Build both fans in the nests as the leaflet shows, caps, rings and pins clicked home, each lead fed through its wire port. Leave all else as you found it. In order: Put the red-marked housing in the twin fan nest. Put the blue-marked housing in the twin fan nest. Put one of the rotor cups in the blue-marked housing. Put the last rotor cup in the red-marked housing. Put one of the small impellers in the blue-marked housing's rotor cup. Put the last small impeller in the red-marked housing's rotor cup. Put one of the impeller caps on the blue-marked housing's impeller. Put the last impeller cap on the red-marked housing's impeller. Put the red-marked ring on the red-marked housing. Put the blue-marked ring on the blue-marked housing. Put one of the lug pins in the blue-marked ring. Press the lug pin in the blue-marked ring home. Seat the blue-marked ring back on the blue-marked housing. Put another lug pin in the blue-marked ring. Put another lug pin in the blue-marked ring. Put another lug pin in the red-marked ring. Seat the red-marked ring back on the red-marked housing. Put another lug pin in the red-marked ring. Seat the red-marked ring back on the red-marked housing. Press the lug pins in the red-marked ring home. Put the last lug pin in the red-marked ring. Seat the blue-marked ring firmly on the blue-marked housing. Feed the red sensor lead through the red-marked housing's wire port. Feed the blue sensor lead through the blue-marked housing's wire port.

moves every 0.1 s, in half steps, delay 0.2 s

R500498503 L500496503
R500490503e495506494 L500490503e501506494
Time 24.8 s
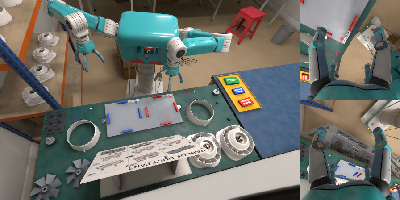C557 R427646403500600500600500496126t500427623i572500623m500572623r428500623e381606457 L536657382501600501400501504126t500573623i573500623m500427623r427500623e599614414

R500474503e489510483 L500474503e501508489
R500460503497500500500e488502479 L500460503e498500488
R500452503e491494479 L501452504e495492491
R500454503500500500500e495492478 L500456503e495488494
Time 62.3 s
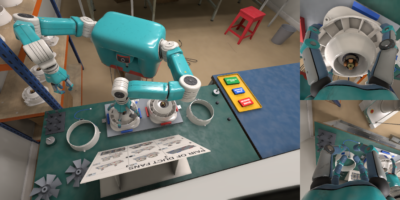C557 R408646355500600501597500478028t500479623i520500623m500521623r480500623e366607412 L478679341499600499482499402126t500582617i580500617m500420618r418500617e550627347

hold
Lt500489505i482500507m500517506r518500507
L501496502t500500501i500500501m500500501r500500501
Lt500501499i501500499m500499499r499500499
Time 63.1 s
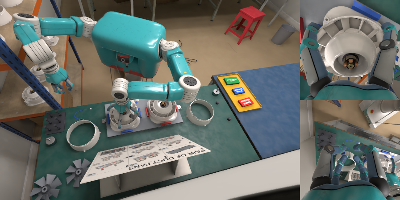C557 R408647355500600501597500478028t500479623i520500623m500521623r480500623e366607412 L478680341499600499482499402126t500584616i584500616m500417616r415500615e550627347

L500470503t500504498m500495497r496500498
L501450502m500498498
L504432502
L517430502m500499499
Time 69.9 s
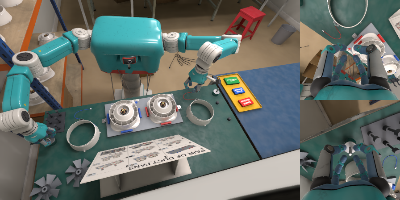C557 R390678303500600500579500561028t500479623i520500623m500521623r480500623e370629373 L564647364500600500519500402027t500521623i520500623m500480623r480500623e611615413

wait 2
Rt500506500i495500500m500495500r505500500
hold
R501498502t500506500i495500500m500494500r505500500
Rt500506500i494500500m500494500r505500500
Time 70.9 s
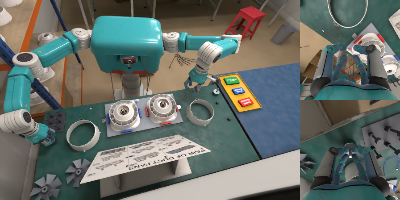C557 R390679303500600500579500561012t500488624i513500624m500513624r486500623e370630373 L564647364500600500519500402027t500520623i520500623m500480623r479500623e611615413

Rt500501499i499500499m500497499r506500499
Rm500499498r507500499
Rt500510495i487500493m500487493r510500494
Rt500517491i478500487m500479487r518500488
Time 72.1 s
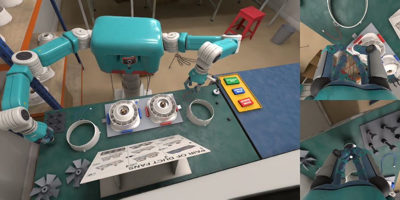C557 R392674303500600500579500561002t500494624i509500624m500509624r494500623e371627373 L564647364500600500519500402027t500520623i520500623m500480623r479500623e611615413

R590448540t500519487i471500479m501472480r523500482
R595454544m501472480
R596460545m501472480r523500483
R595464544i472500479m501472480e535474495
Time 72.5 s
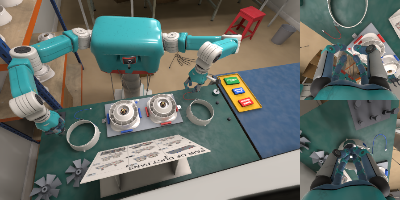C557 R409662311500600499579500561002t500494624i509500624m500509624r494500623e373620373 L564647364500600500519500402027t500520623i520500623m500480623r479500623e611615413

R596468545m501472480e542470494
R598470547m501472480e548480489
R599474546t501518488m502472480e555482489
R599480546502500499500t501518488i472501479m502472480r522501484
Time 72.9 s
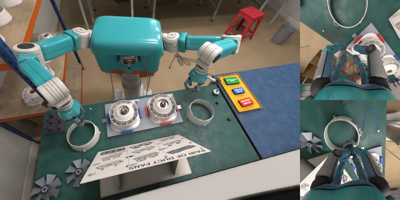C557 R431654320500600499579500561001t500494623i509500624m500509624r494500622e381614372 L564647364500600500519500402027t500520623i520500623m500480623r479500623e611615413

R600486547t501518488i472501479m502472480r522501484
R600488547t501518488i472501479m502472480r522501484
R599494546t501518488i472501479m502472480r522501484
R598502544t501518488i472501479m502472480r522501484
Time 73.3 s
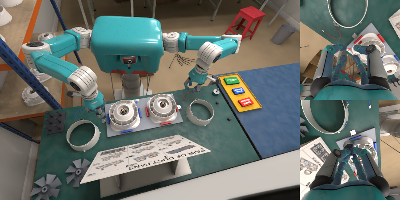C557 R451651329500600500579500561001t500494623i509500624m500509624r494500622e394611370 L564647364500600500519500402027t500520623i520500623m500480623r479500623e611615413

R580510538t501518488i472501479m502472480r522501484
R553516527t501518488i472501479m502472480r522501484
R528514516t501518488i472501479m502472480r522501484
Rt501518488i471501479m502472480r522501484
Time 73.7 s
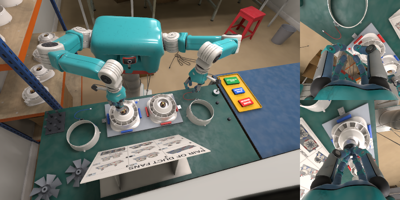C557 R474652339500600500579500561001t500494623i509500624m500509624r494500622e409610369 L564647364500600500519500402027t500520623i520500623m500480623r479500623e611615413

R501498502t501518488i471501479m503472480r522501484
Rt501518488i471501479m503472480r522501484
Rt501518488i471501479m503472480r522501484
Rt501518488i471501478m503472479r522501484
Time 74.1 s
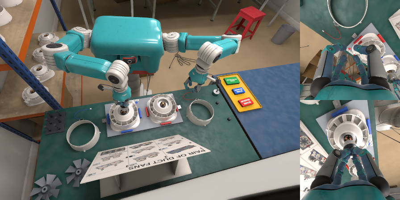C557 R478654340500600500579500561001t500494623i509500624m500509624r494500622e412611369 L564647364500600500519500402027t500520623i520500623m500480623r479500623e611615413

Rt501518488i471501478m503472479r522501484
Rt501518488i471501478m503472479r522501484
Rt501518488i471501478m503472479r522501484
Rt501518488i471501478m503472479r522501484
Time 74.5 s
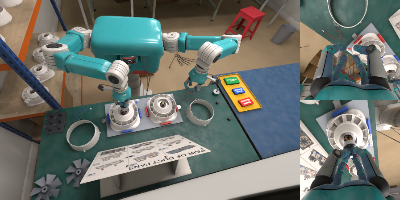C557 R478654340500600500579500561001t500494623i509500624m500509624r494500622e412611369 L564647364500600500519500402027t500520623i520500623m500480623r479500623e611615413

Rt501518488i471501478m503472479r522501484
R496500498504500502500t501518488i471501478m503472479r522502484
R491502492511500504500t501518488i471501478m503472479r522502484
R491510489514500504500t501518488i471501478m503472479r521502485
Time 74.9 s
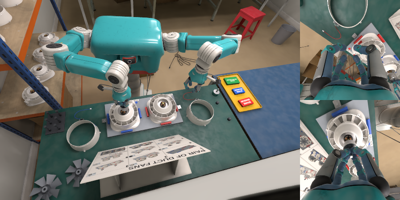C557 R478654340500600500579500561001t500494623i509500624m500509624r494500622e412611369 L564647364500600500519500402027t500520623i520500623m500480623r479500623e611615413

R494518492510500502500t501518488i471502478m504472479r521502485
R496524498t501518488i471502478m504472479r521502485
R498522501t501518488i471502478m504472479r521502485
R501520502t502518488i471502478m504472479r521502485
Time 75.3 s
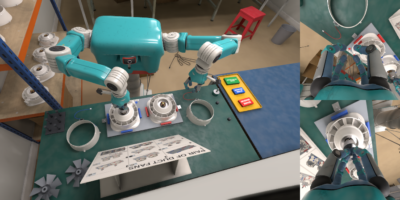C557 R476657338498600508579497561001t500494623i509500624m500509624r494500622e414614368 L564647364500600500519500402027t500520623i520500623m500480623r479500623e611615413

R501518502t502518489i471502478m504472479r521502485
R500514503t502518489i471502478m504472479r521502485
Rt502518488i471502477m504472479r521502485
R500502503t502518488i471502477m504472479r521502485
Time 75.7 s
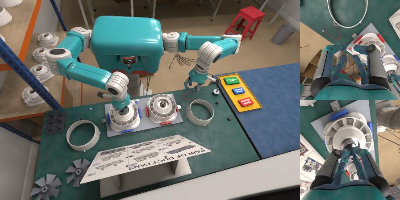C557 R476662338498600508579497561001t500494623i509500624m500509624r494500622e413616367 L564647364500600500519500402027t500520623i520500623m500480623r479500623e611615413

Rt502518488i471502478m504472479r521502485
Rt502518489i471502478m504472479r521502486
Rt501509495i484501491m502484491r511501494 L509500505
R498500501t500500499i499500500m500499500r501500500 L526506513
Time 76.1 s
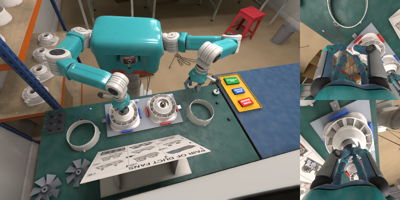C557 R476663338498600508579497561001t500494624i509500624m500509624r494500623e413616367 L564647364500600500519500402027t500520623i520500623m500480623r479500623e611615413

Rt500499500i501500500m500501500r499500500 L549512522
R500498503t500498500i502500500m500502500r498500500 L572518531
Rt500497500i503500499m500503499r497500499 L584522537
R500496503t500491500i507500499m500507499r492500500 L588524539
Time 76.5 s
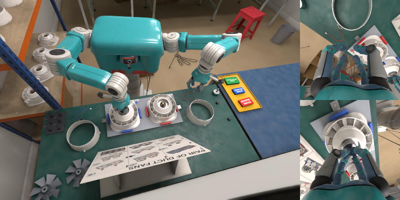C557 R476662338498600508579497561005t500492624i510500625m500510625r492500623e413616367 L570649366500600500519500402027t500520623i520500623m500480623r479500623e614616419

R500490500t500487499i512500499m500512499r487500500 L590524540
R500482500t500490499i509500499m500508499r490500500 L590526540499500498500
R500470503i505500500m500505500 L590528540
R497454503m500501500 L590528540
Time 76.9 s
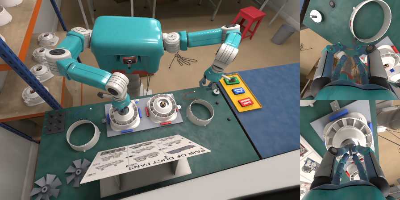C557 R476662338498600508579497561019t500484624i516500623m500516623r486500623e413616367 L589654374499600500519500402027t500520623i520500623m500480623r479500623e619616438

R482446507 L586532539
R460450514497500500500 L582536537e494500546
R436458519494500499500 L565534529
R418466526494500499500 L541528518
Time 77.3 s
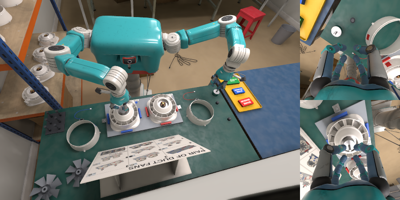C557 R475653339498600508579497561028t500479623i521500623m500521623r480500623e412612368 L609662383499600500519500402027t500520623i520500623m500479623r479500623e618614454

R409476528493500498500 L520520509
R411486526493500498500 L507508505
R427494524494500499500
R453504518497500500500
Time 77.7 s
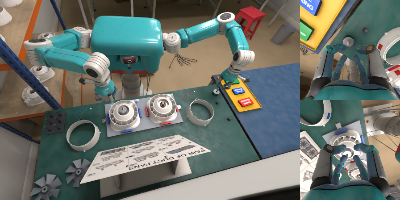C557 R458646344499600503579499561028t500479623i521500623m500521623r480500623e393607371 L619669387499600500519500402027t500520623i520500623m500479623r479500623e617615459

R474508509
R490502503500500500500
hold
hold
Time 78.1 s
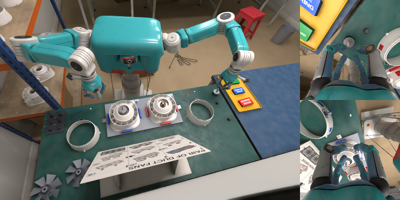C557 R446647348500600500579500561028t500479623i521500623m500521623r480500623e380608375 L619669387500600500519500402027t500520623i520500623m500479623r479500623e617614460

hold
hold
hold
Rr499500500 L499512506
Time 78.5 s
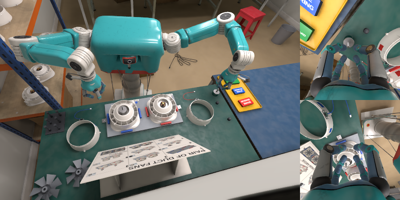C557 R446647348500600500579500561028t500479623i521500623m500521623r480500623e380608375 L619669387500600500519500402027t500520623i520500623m500479623r479500623e617614460

L499528508502500499500
L500538510
L499540506
L500536503
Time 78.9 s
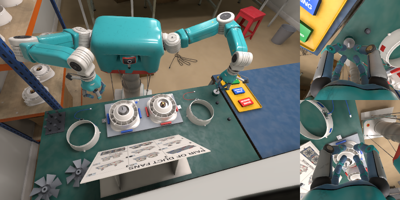C557 R446647348500600500579500561028t500479623i521500623m500521623r479500623e380608375 L619672388500600500519500402027t500520623i520500623m500479623r479500623e617614460

L500530503
L500516500
hold
hold
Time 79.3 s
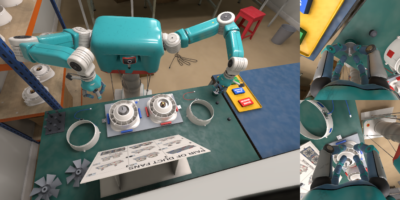C557 R446647348500600500579500561028t500479623i521500623m500521623r479500623e380608375 L619681389500600501519501402027t500520623i520500623m500479623r479500623e617614460

hold
hold
Lt500495500i495500500m500505500r505500500
hold
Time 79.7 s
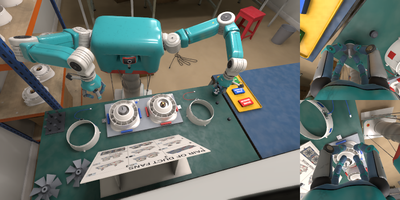C557 R446647348500600500579500561028t500479623i521500623m500521623r479500623e380608375 L619681389500600501519501402027t500520623i520500623m500479623r479500623e617614459

Lt500495500i495500500m500505500r505500500
Lt500495500i495500500m500505500r505500500
Lt500495500i495500500m500505500r505500500
Lt500495500i495500500m500505500r505500500
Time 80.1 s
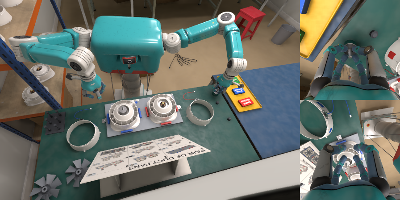C557 R446647348500600500579500561028t500479623i521500623m500521623r479500623e380608375 L619681389500600501519501402019t500516623i516500623m500484623r484500623e617614459

Lt500495500i494500500m500506500r505500500
Lt500495500i494500500m500506500r506500500
Lt500498500i494500500m500506500r506500500
Lt500501499i499500499m500501499
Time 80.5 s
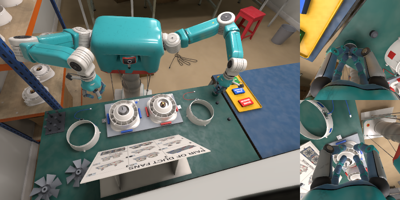C557 R446647348500600500579500561028t500479623i521500623m500521623r479500623e380608375 L619681389500600500519500402008t500510623i511500624m500489624r489500623e617614459

L500498503t500492495i489500493m500511493r510500493
Lt500485491i480500486m500520486r519500486
Lt500481488i473500480m500526481r525500480
Li474500481m500525482r524500482
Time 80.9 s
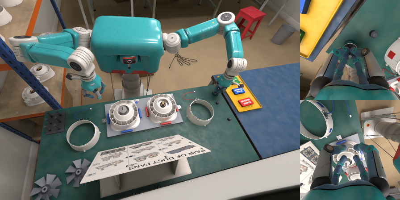C557 R446647348500600500579500561028t500479623i521500623m500521623r479500623e380608375 L619681389500600500519500402006t500510623i509500624m500491624r491500625e617614459

L498488501t500483489i475500482
L497470500
L479456494
L452450482
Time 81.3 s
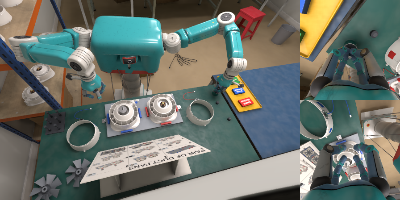C557 R446647348500600500579500561028t500479623i521500623m500521623r479500623e380608375 L619681389500600501519501402002t500507622i508500623m500492623r492500623e617614460

L429450473
L414454467
L406458463
L403462463
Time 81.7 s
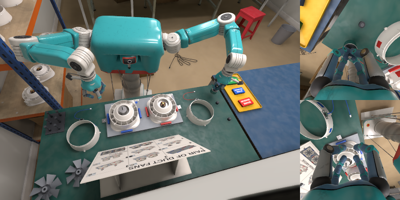C557 R446647348500600500579500561028t500479623i521500623m500521623r479500623e380608375 L609671385500600500519500402002t500507622i508500623m500492623r492500623e617614456

L403466463
L400468463500500503500
L400470463
L400472463e480500403
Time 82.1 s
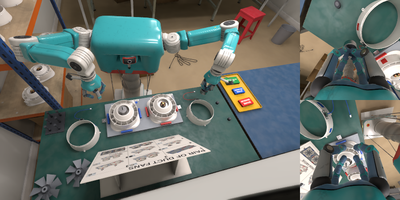C557 R446647348500600500579500561028t500479623i521500623m500521623r479500623e380608375 L588663377501600500519500402002t500507622i508500623m500492623r493500623e619617441

L399472461
L399472461
L400476463
L400480463
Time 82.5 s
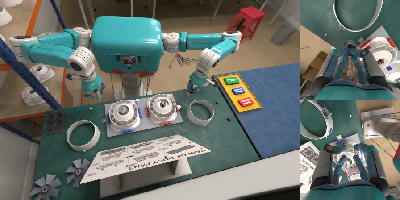C557 R446647348500600500579500561028t500479623i521500623m500521623r479500623e380608375 L566657368500600500519500402002t500507622i508500623m500492623r493500623e614617419

L403482463
L404486465
L420496472
L448506481
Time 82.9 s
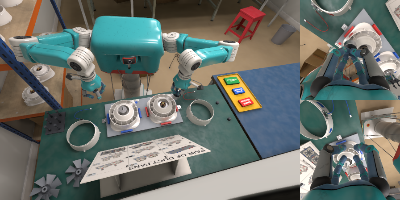C557 R446647348500600500579500561028t500479623i521500623m500521623r479500623e380608375 L544653359500600500519500402002t500507622i508500623m500492623r492500623e602616398

L472506492
L489502499
hold
hold
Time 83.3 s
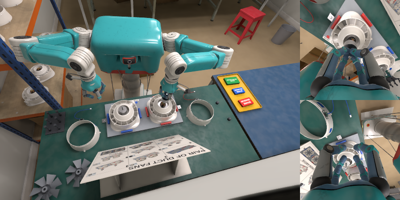C557 R446647348500600500579500561028t500479623i521500623m500521623r479500623e380608375 L531654354500600500519500402002t500507622i508500623m500492623r492500623e592616388

L501496502
hold
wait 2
L497516500
L496534498500500497500
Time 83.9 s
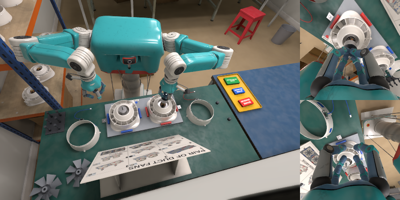C557 R446647348500600500579500561028t500479623i521500623m500521623r479500623e380608375 L531654354500600500519500402002t500507622i508500623m500492623r492500623e592616388

L496536498e499508496
L497528500
R500498503 L500524503
L500522503
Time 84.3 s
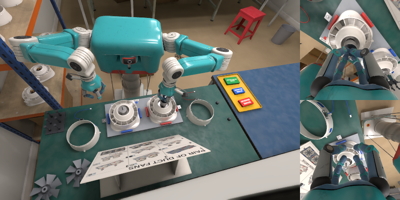C557 R446647348500600500579500561028t500479623i521500623m500521623r479500623e380608375 L530660354501600500519500402002t500507622i508500623m500492623r492500623e592618387

L501512502
L500502503
hold
Lm501524482r523501483
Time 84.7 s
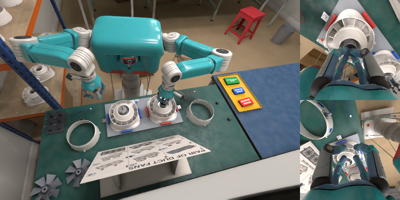C557 R446647348500600500579500561028t500479623i521500623m500521623r479500623e380608375 L530664354501600500519500402002t500507622i508500623m500492623r493500622e593620387

Lt500487493i480501487m501519488r518501488
Lt500496498i493500497m500507497r507500497
L501498502t500501500i501500500m500499500r499500500
Lt500502500i502500500m500498500r498500500
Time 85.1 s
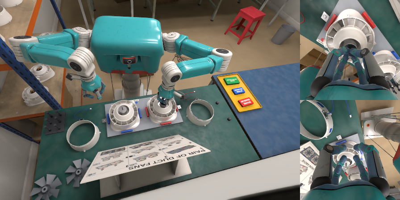C557 R446647348500600500579500561028t500479623i521500623m500521623r479500623e380608375 L530664354501600500519500402002t500508623i508500623m500492623r492500623e593620387

L500498503t500503499i503500499m500497499r497500499
L500496503t500504499i504500499m500496499r496500499
L498490501t500511500i511500500m500489500r489500500
L498474501t500509501m500490501
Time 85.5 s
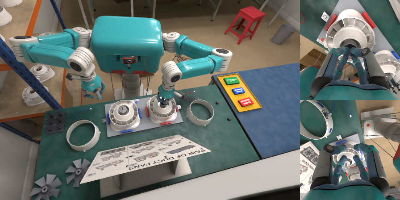C557 R446647348500600500579500561028t500479623i521500623m500521623r479500623e380608375 L530664354501600500519500402007t500510623i510500623m500490623r490500623e593620387

L503458503r493500501
L513448510
L525444518i501500500m500499500
L547446532
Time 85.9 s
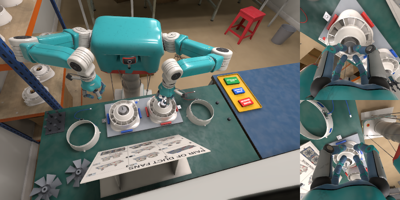C557 R446647348500600500579500561028t500479623i521500623m500521623r479500623e380608375 L530660354501600500519500402026t500520623i520500623m500480623r480500623e592618387

L564452541500500503500
L559472537
L540488527
L517496512
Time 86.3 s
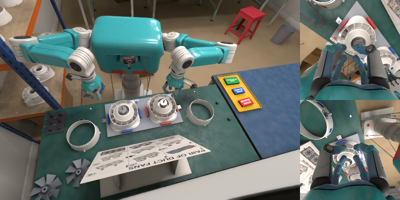C557 R446647348500600500579500561028t500479623i521500623m500521623r479500623e380608375 L540649360500600500519500402027t500520623i521500623m500480623r480500623e599614396

L505496503
hold
hold
hold
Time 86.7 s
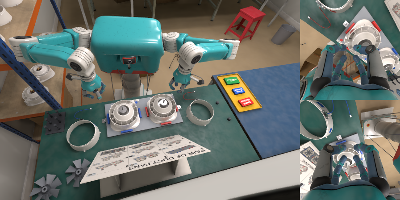C557 R446647348500600500579500561028t500479623i521500623m500521623r479500623e380608375 L545647363500600500519500402027t500520623i521500623m500480623r480500623e603614401

B500500505
L500498503 B499500513
B499500524
B499501534
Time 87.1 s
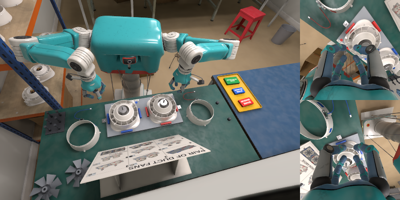C557 R446647347500600500579500561028t500479623i521500623m500521623r479500623e380608375 L546647363500600500519500402027t500520623i521500623m500480623r480500623e603614401

R503498500 L501498502 B498502542
L503498500 B498503549
R501498502500498500500 B498505557
L501498502 B498507563
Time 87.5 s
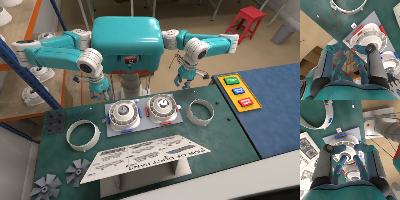C557 R456647346500600500573500568028t500479623i521500623m500521623r479500623e388608367 L553647371500600500528500404027t500520623i521500623m500480623r480500623e607614414

B497509569
B497512572
R500496500 B497514576
R503498500 L501498502 B497517579
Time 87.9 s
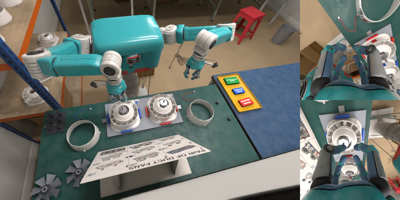C557 R475647345500600500558500581028t500479623i521500623m500521623r479500623e405608352 L566647387500600500545500411027t500520623i521500623m500480623r480500623e611614440

B497520580
B498522579
B499525579
B500528577
